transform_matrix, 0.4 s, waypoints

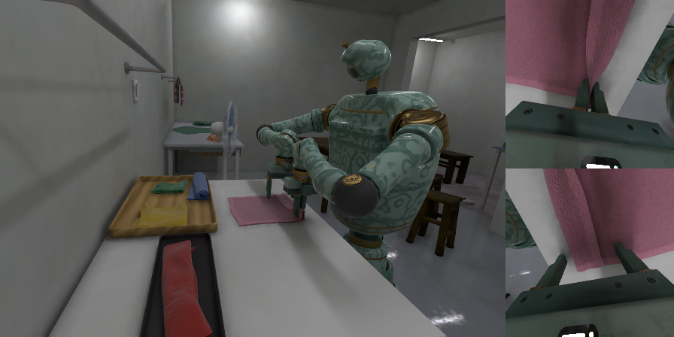R 342 -91 21, 2 2 -100, 100 1 2, 90. L 332 68 19, 1 -1 -100, -100 -1 -1, 7. Base. Camera 686 835 386, -23 -94 -26, -97 22 6
right matrix: -0.009 1.000 0.021 0.342 1.000 0.008 0.017 -0.091 0.017 0.021 -1.000 0.021; gripper: 0.090
left matrix: 0.009 -1.000 0.010 0.332 -1.000 -0.009 -0.010 0.068 0.010 -0.010 -1.000 0.019; gripper: 0.007
base: 0.000 0.000 0.000

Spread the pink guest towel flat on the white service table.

right matrix: -0.008 0.999 0.031 0.341 1.000 0.008 0.011 -0.092 0.011 0.031 -0.999 0.027
left matrix: 0.008 -1.000 0.011 0.332 -1.000 -0.009 -0.009 0.068 0.009 -0.011 -1.000 0.019
